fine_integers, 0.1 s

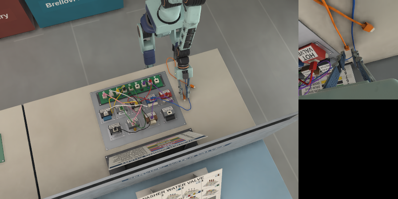R 524 -73 40, 64 -9 -77, 14 99 1, 24. Base. Camera 1027 -538 1550, -34 15 -93, 34 94 3
52423,-7253,4011,1786,24386,-571,2427,0,0,0

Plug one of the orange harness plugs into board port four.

52489,-7178,3511,1849,24380,-608,2427,1,-1,0
